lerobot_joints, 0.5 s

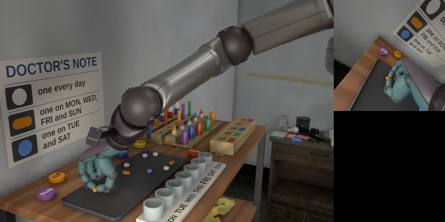R joints 22 112 76 79 31 -71 -87, 630 155 16, 0 -1 -100, 95 -30 1, 0, tips 18 35 106, 19 56 108, 7 43 68, -10 40 60, -21 41 55. Torso joints 804. Base. Camera 320 747 362, 24 -94 -24, -97 -25 0
{"j1.pos": 22.0, "j2.pos": 112.2, "j3.pos": 75.9, "j4.pos": 78.8, "j5.pos": 30.6, "j6.pos": -70.8, "j7.pos": -87.2, "grip.pos": 0, "thumb_x.pos": 17.9, "thumb_y.pos": 34.6, "thumb_z.pos": 106.0, "index_x.pos": 18.6, "index_y.pos": 55.7, "index_z.pos": 107.8, "middle_x.pos": 6.6, "middle_y.pos": 43.3, "middle_z.pos": 68.0, "ring_x.pos": -10.0, "ring_y.pos": 40.4, "ring_z.pos": 60.5, "little_x.pos": -21.2, "little_y.pos": 40.7, "little_z.pos": 54.5, "t1.pos": 804.0, "forward.pos": 0.0, "left.pos": 0.0, "turn_left.pos": 0.0}

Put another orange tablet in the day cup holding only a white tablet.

{"j1.pos": 40.6, "j2.pos": 108.4, "j3.pos": 65.3, "j4.pos": 108.3, "j5.pos": 25.1, "j6.pos": -68.2, "j7.pos": -92.6, "grip.pos": 0, "thumb_x.pos": 17.8, "thumb_y.pos": 38.7, "thumb_z.pos": 104.7, "index_x.pos": 18.9, "index_y.pos": 52.3, "index_z.pos": 106.1, "middle_x.pos": 6.6, "middle_y.pos": 44.4, "middle_z.pos": 64.0, "ring_x.pos": -9.9, "ring_y.pos": 41.6, "ring_z.pos": 57.1, "little_x.pos": -21.2, "little_y.pos": 40.7, "little_z.pos": 52.5, "t1.pos": 803.9, "forward.pos": -0.1, "left.pos": -0.2, "turn_left.pos": 0.0}
